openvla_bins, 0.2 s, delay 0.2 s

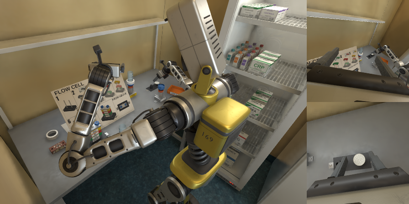R 33 -195 1421, -50 40 77, 64 -43 64, 64. L -199 -167 760, -8 -40 91, 99 4 10, 110. Base. Camera 1606, 6 -80 -60

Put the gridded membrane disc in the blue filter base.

128 133 132 128 128 128 149 128 128 128 128 128 128 255 128 128 128
